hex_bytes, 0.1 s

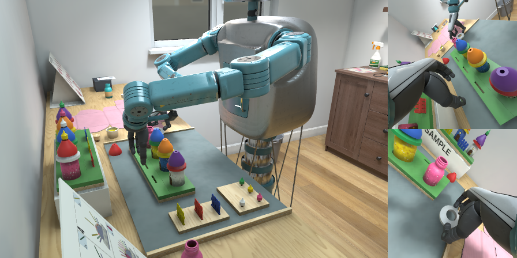R -157 477 1158, 0 100 0, -92 0 -40, 31, tips 15 15 111, 15 78 111, 6 44 66. L -161 395 785, 0 100 0, 40 0 -92, 60, tips 16 -9 125, 21 -84 126, 4 -84 126. Base. Camera 520, 0 37 93, 100 1 0

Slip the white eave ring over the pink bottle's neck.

854830711800800800D4F80080D7FF8007F38008008037F08008008008008008005F2800800800800800800800800800800800800
